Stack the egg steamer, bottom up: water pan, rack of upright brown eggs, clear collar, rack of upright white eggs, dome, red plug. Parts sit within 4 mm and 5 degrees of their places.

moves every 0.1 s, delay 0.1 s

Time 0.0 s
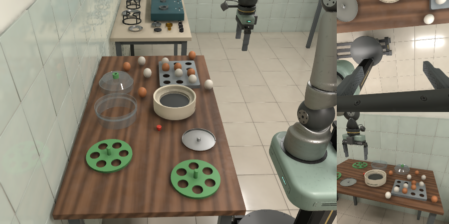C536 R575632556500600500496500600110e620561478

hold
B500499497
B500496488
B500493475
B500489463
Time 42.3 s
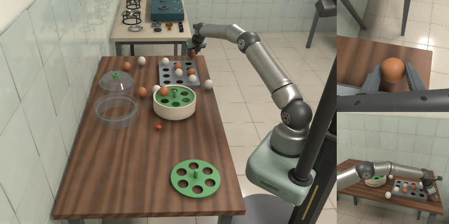C536 R535704684485585550596500529043e589641578

R494476460
R493482454500500500500
R492487450
R493489449
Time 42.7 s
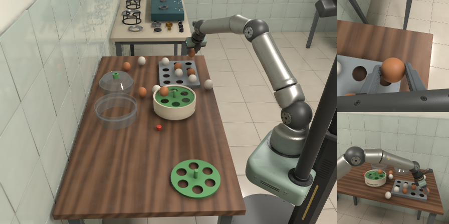C536 R532695665484585551596500529043e592622567

R493491449
R493492449
R493493449
R493494449
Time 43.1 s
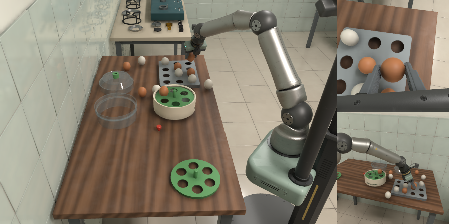C536 R530691642484585551596500529043e592608550

R492493449
R493493449
R493493449
R492494449
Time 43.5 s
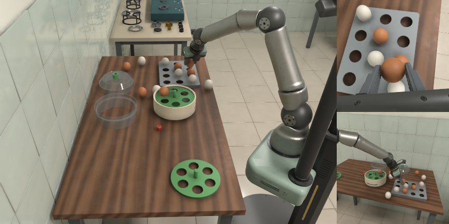C536 R527688619484585551596500529043e594599535

R492494449
R493493449
R493493449
R492494449
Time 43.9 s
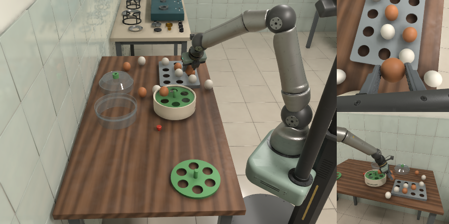C536 R525685596484585551596500529043e598593521

R492494449
R493494449
R493493448
R493493449
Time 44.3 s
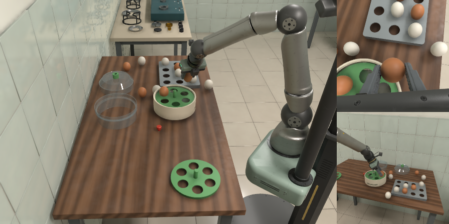C536 R522683576484585551596500529043e603590512

R492494452
R493495456
R495496468
R497497480
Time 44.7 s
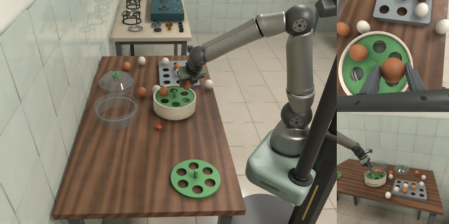C536 R520680553484585551596500529043e607588506

R498499491
R500500497
hold
hold
R500513501
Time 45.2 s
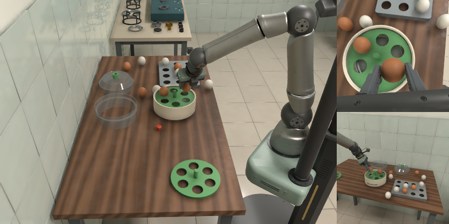C536 R519679549484585551596500529043e608588505

R501527501
R500532501
R500528500
R500521500
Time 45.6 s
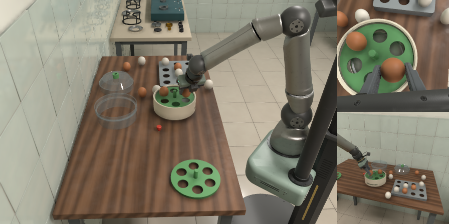C536 R520689550485585551596500529043e603589506

R501514499
R500507499
R500503500500500500508
hold
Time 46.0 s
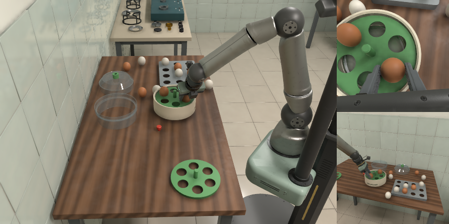C536 R520695549484585551596500529043e599590507

hold
hold
R499492500
R499484500
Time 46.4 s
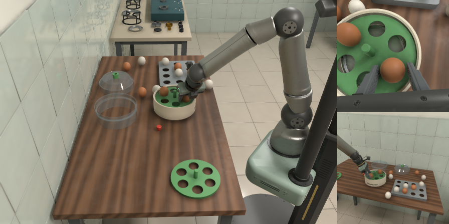C536 R520696549485585551596500529051e599591507

R500476500
R496471502499501500511
R485476510496504499500
R473485519493508498500e477508517
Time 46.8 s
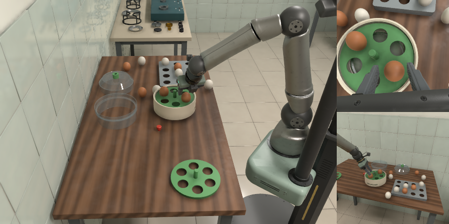C536 R519686550485585550596500529054e604589506

R465493525491511498500
R462497526489512499500
R462500524489512499500
R466501523490511499500
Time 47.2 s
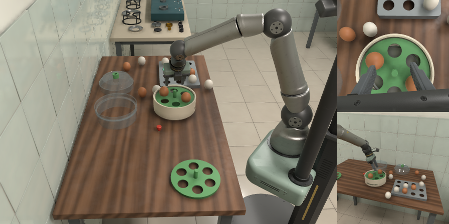C536 R504681559494592540599500514062e590595515

R472502518492509500500
R477502515493508501500
R472503517492509501500
R465506522490511501500
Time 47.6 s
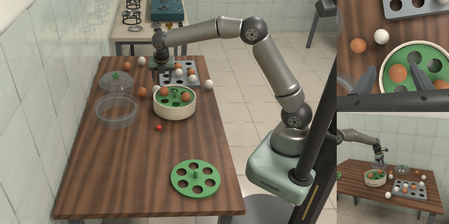C536 R491682567501596527600500499062e575605524

R463511523490512502500
R464513522490512503500
R468520519490511503500
R473528517491511503500
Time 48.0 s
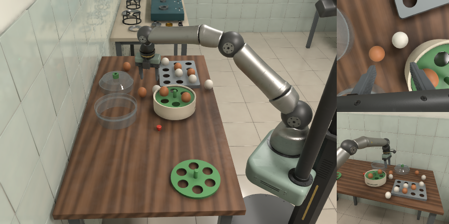C536 R475686576502599511598500481062e558626536

R481526511493508503500
R490521505497504502500
R497511502
R499504500
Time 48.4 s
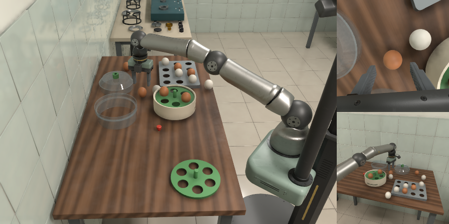C536 R467697581500600500595500469062e548647542

R500501500500500500500
R500499500
hold
hold
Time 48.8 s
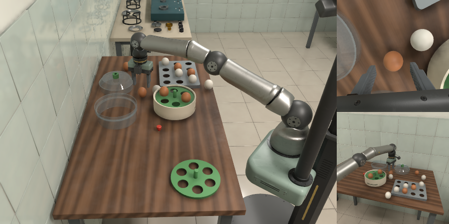C536 R467698581500600500595500469062e548647542

R500503500
R500508500
R500515500
R500521499
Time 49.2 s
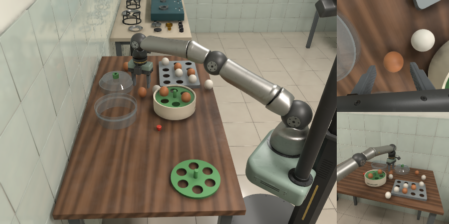C536 R467700581500600500595500469062e548647542

R500521499
R500515500
R500509500
hold
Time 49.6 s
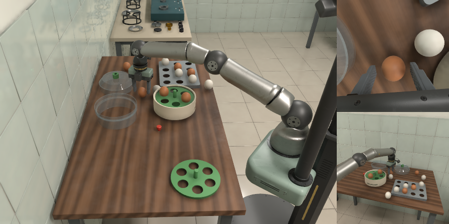C536 R467708580500600500595500469062e549646543

hold
R500499500500500500480
hold
hold
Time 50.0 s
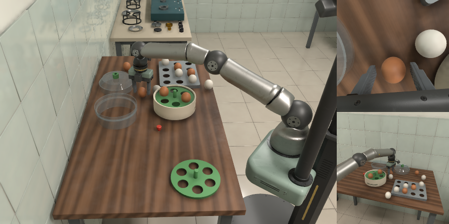C536 R467709580500600500595500469050e549646543

hold
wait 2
R500494500
R501485499
R505472495
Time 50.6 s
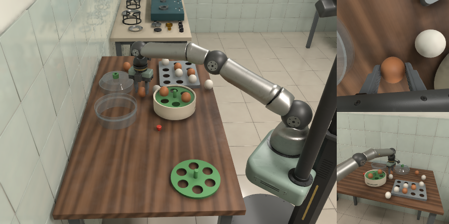C536 R467708580500600500595500469044e549646543

R509463489
R515460481
R521463474
R525469469e531450485
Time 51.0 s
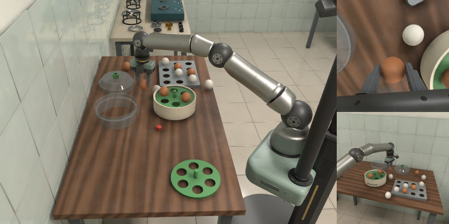C536 R471693576500600500595500469044e554634539

R527474465
R529478464
R529481463
R529486464
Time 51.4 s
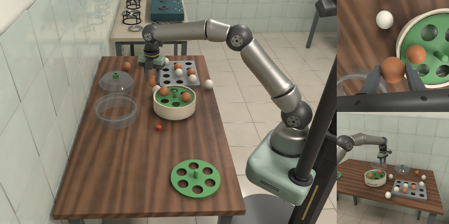C536 R481682563500600500595500469044e568613531

R526492467
R518500477
R509506488
R504506496
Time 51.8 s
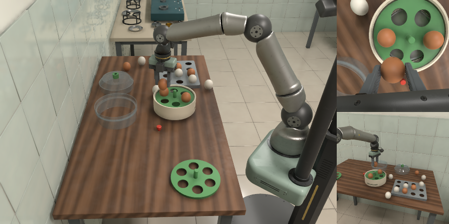C536 R494678548500600501595500469044e580602523

hold
hold
hold
R500513500
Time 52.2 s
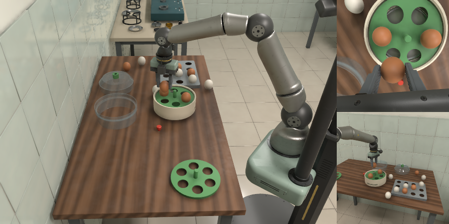C536 R495679547500600500595500469044e581601523

R501527500
R500532500
R500529500
R500521500
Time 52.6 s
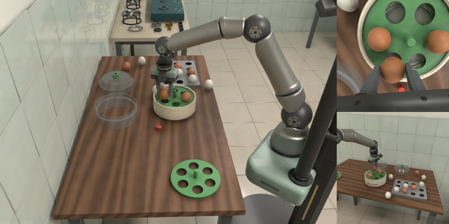C536 R496690547500600500595500469044e579603524

R500513500
R500507500
R500503500500500500507
hold
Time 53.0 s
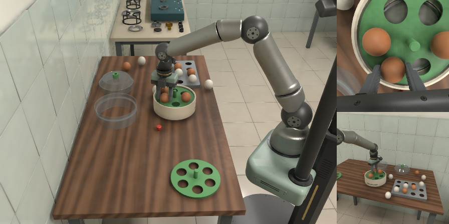C536 R496695547500600500595500469044e577604525

hold
R500500500
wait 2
R500493500
R500484500
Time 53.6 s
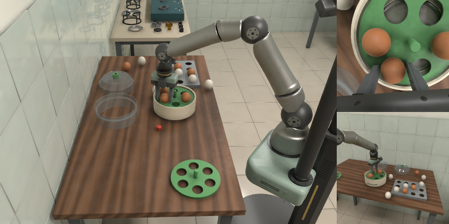C536 R496696547500600500595500469051e577604525

R501474503
R502470508500502500508
R505475523499508501500
R508486538498513501500
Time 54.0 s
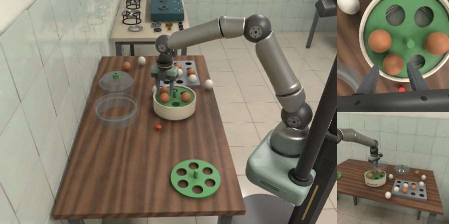C536 R496685548500600500595500468059e579602524

R510496546498516501500
R510502546498517501500
R510505547499518501500
R509507547499518501500e498511522
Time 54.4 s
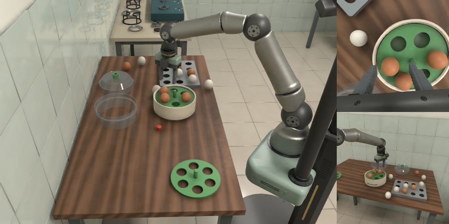C536 R499682567498600497585500447059e580604530

R509508546498518501500
R510509546498518501500
R510509545499518502500
R510509546500518502500
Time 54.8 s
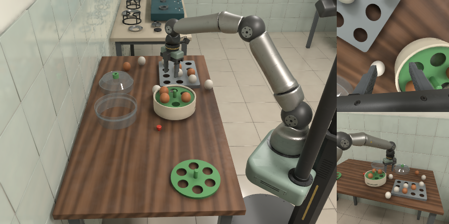C536 R503686588496600495567499426059e578609540

R509510547500518502500
R509510546499518502500
R510509547499518502500
R509509547500518502500
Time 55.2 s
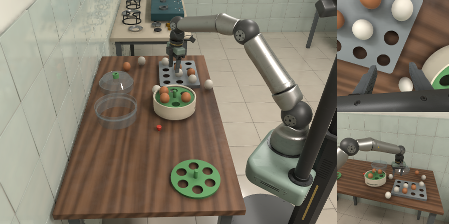C536 R507690608492600496544500410059e576617550

R509510546500518502500
R510510546500518502500
R509510545500516502500
R508509542500513502500
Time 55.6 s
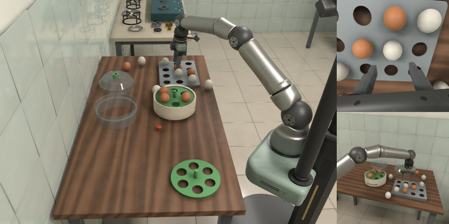C536 R511694629488599498517500401059e575629561

R506506531500508501500
R504504520501504501500
R502502509
R501501502500500500500
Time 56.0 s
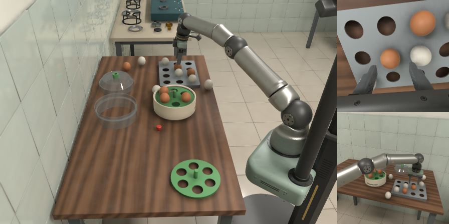C536 R513697643486599499503500400059e574643571

hold
hold
R499504500
R499511500
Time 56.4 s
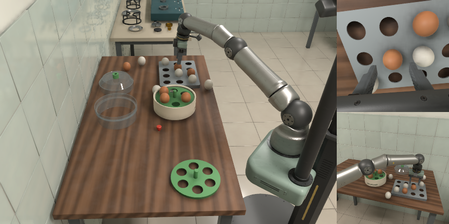C536 R513697644486599499503500400059e574644571

R498519500
R498522500
R498520500
R499513500
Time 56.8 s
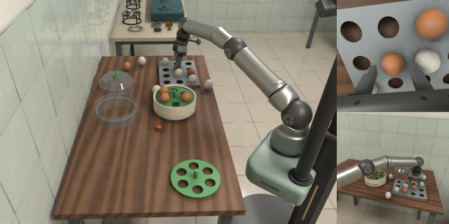C536 R512704644486599499503500400059e574645571

R499506500
R500502500
hold
R500500500500500500483
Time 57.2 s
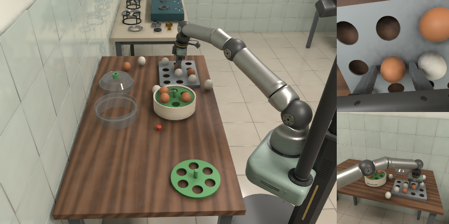C536 R512708644486599499503500400059e573646571

hold
hold
hold
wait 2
R500493500
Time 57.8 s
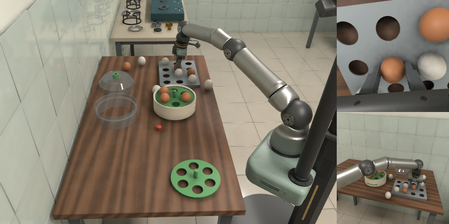C536 R512708644486599499503500400044e573646571

R500485499
R500474497
R499466492
R498467477500499500500
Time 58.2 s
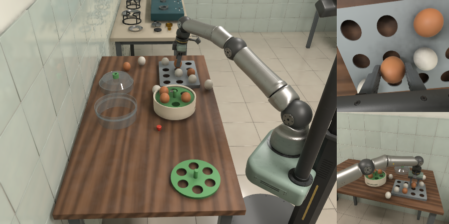C536 R512700643486599500503500400044e574644571

R497472461500498500500
R497478453500497500500
R497483451500497500500e511455466
R497487451500497499500e512461467
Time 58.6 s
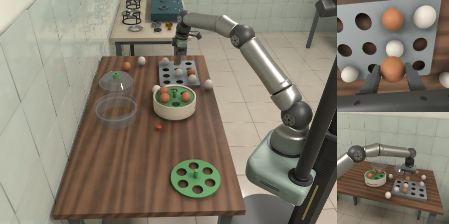C536 R511688626486599499507500400044e576625559

R497488450500497499500e510466467
R496490449e510471467
R497491449499498500500
R496491449499497500500
